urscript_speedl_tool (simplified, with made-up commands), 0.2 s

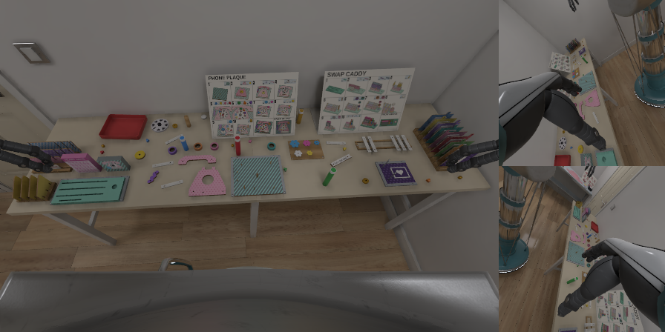R 490 403 238, 0 100 0, -94 0 35, 96, tips 15 -12 123, 21 106 124, 4 106 125. L -489 403 238, 0 100 0, -94 0 -35, 96, tips 15 12 123, 21 -106 124, 4 -106 125. Base. Head 0 57. Camera 1665, 0 84 54, 100 0 0

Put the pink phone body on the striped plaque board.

right: speedl(in_tool([-0.001, 0.000, 0.107, 0.00, 0.00, 0.00]), a=5)
right: rq_move(0)
right: set_thumb([0.000, 0.000, 0.000])
right: set_index([0.000, 0.000, 0.000])
right: set_middle([0.000, 0.000, 0.000])
left: speedl(in_tool([0.002, 0.001, 0.107, 0.00, 0.00, 0.00]), a=5)
left: rq_move(0)
left: set_thumb([0.000, 0.000, 0.000])
left: set_index([0.000, 0.000, 0.000])
left: set_middle([0.000, 0.000, 0.000])
set_base([0.000, 0.000, 0.00])
set_head([0.00, 0.00])
